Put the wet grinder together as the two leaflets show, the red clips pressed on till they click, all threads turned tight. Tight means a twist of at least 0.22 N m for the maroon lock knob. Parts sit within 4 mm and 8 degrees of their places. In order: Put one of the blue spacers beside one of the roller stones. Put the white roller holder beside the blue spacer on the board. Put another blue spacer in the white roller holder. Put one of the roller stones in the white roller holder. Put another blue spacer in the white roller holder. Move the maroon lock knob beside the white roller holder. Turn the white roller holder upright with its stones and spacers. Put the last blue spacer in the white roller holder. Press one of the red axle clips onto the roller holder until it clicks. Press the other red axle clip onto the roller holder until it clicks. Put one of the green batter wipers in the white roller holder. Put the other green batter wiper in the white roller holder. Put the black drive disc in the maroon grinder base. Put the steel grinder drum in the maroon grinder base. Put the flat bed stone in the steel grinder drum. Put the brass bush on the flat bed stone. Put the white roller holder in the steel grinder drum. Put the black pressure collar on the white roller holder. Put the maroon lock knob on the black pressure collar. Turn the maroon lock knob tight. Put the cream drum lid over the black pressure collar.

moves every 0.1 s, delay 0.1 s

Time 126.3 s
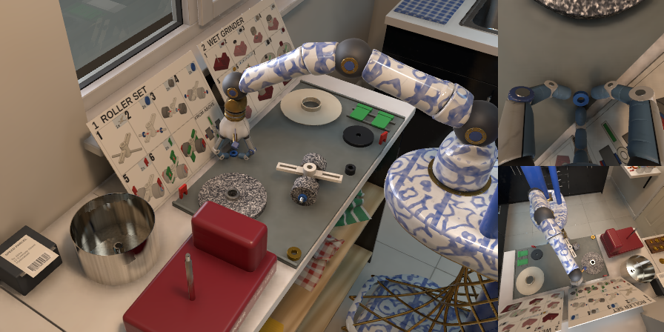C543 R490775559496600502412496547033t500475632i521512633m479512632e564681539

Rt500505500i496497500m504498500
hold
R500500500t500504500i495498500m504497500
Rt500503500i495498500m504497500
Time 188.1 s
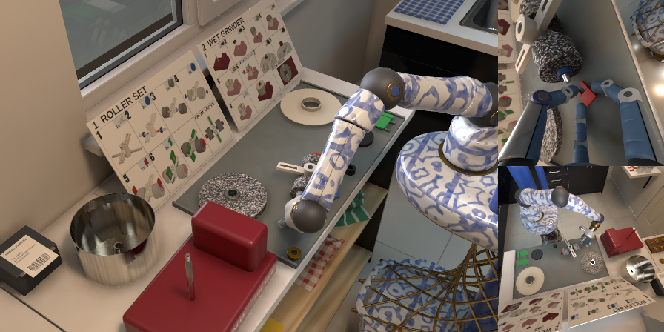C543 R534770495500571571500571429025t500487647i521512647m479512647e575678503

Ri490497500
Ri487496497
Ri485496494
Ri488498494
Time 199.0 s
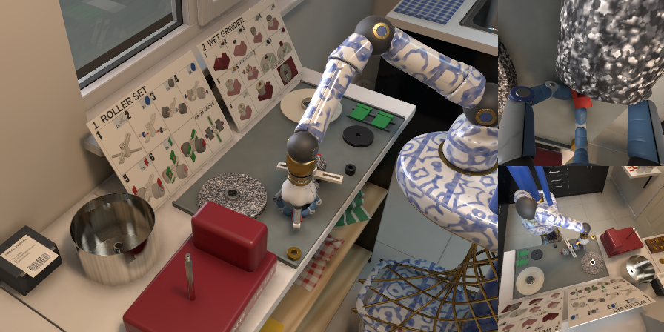C543 R533776495500600500582500442029t500477632i519511632m482510632e577670547

hold
R500499500
R500496500
R500492500t500502499i497498498m502500499
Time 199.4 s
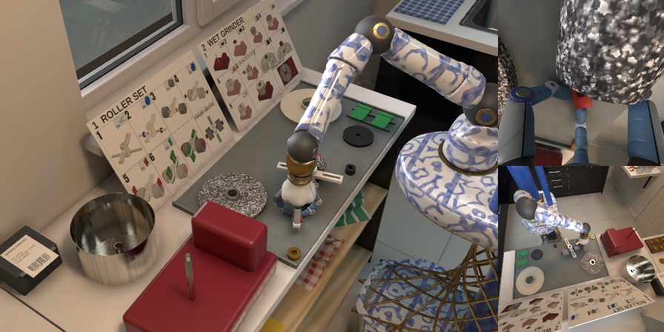C543 R533776495500600500582500442028t500477632i520511632m482510632e577670547

R500485500i497498499
R500479500m500501500
R499470499500501500500m501500500
R499462499500502500500
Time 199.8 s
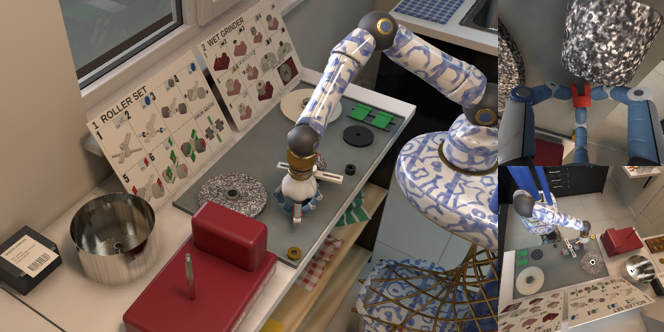C543 R533769495500600500582500442028t500477632i519512632m483510631e580665548

R500467501500508500500
R502480505500514499500i497496498m502499499
R502489507500518499500
R502492508500519500500t500502499i496496497
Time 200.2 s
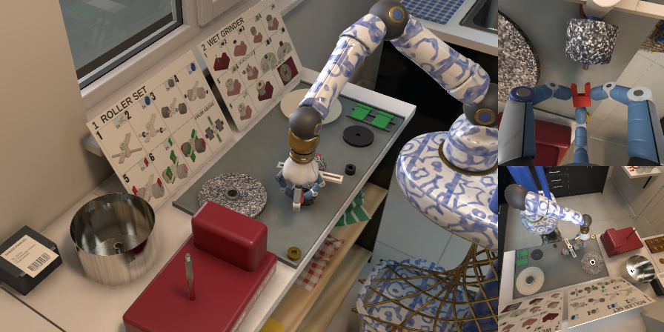C543 R533757496500600500572500431027t500477632i519511632m483510632e585658548

R502493507500519500500
R502494507500519499500
R502494508500519499500
R502493508501519500500
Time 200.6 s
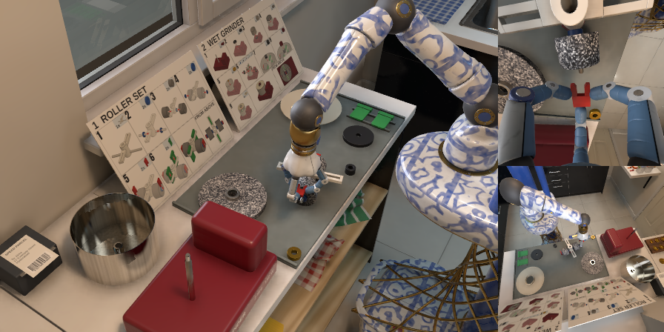C543 R534755498500600500553500415027t500477632i519511632m483510632e587655548

R503494508501519500500e506493501
R503494507500519499500
R502495508500519499500
R502496508500519500500
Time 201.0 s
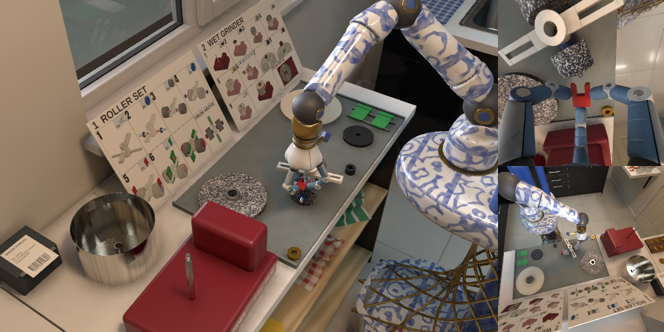C543 R535752502500600500523500403027t500477632i519511632m483510632e591651548

R503497507500519500500
R503499507500519500500
R502500507500519499500
R502500507500519499500
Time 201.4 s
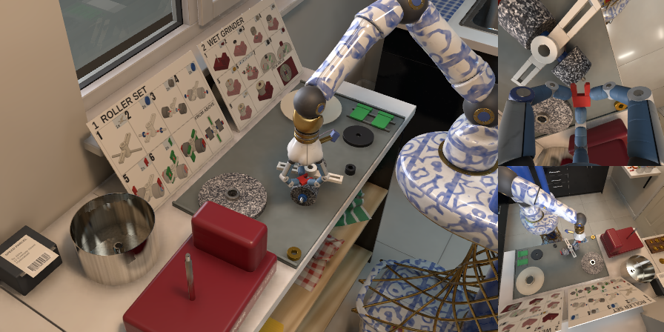C543 R536751505500600500498500400027t500477632i519511632m483510632e593649548

R502499508501519500500
R503499508501519500500
R503500507500519500500
R502500507500519500500
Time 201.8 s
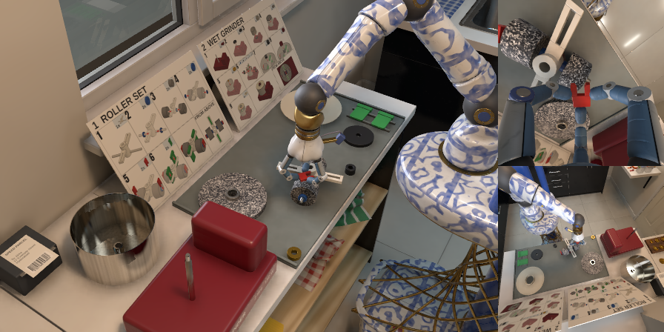C543 R537751508500600500470500405027t500477632i519511632m483510632e595646546

R502500508500519500500
R502500508500519500500
R502499507500519499500t500503498i496495497m502501500
R503499507500519499500
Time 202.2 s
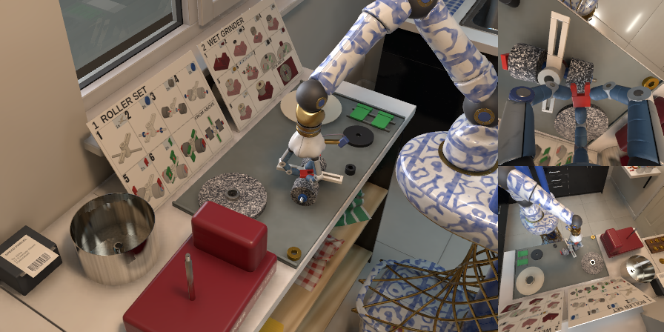C543 R538751511500600500444500417027t500477632i519511632m483510632e597644545

R503500507500519500500
R503500508501519500500
R502500507501519500500
R502500507500519500500m501499500
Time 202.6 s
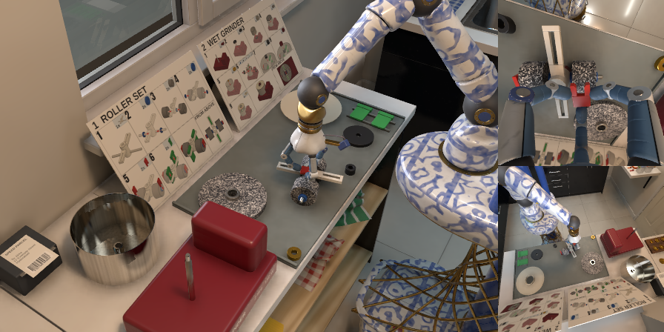C543 R539751514500600500423500437027t500477632i520511632m483511632e599642544

R502500507500519500500
R502500507500519500500
R502501506500519499500e502499501
R502501507500519499500
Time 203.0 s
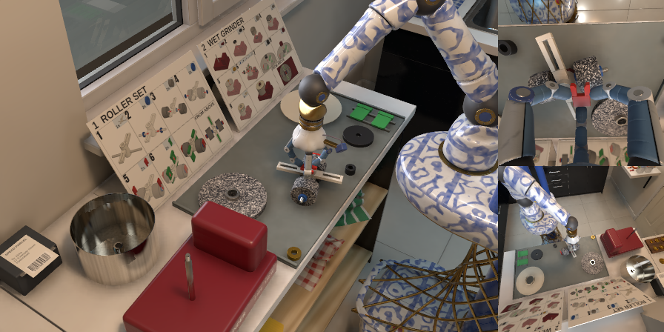C543 R540751518500600500407500464027t500477632i520511632m483510632e600641543

R502501507500519500500
R502500506500519500500
R502500506501519500500
R502501506501519500500
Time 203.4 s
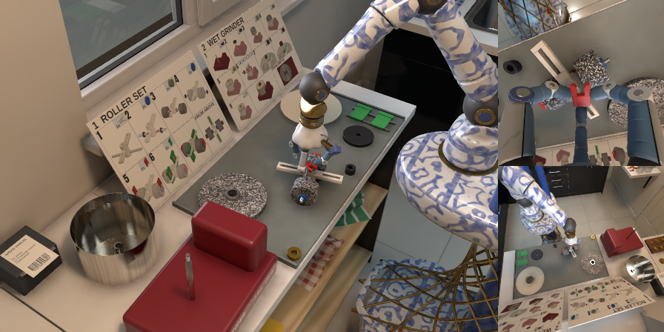C543 R541752520500600500400500492027t500477632i520511632m483510632e602640542

R503501506500519500500
R502500507500519500500
R502500506500519500500
R502501506500519499500
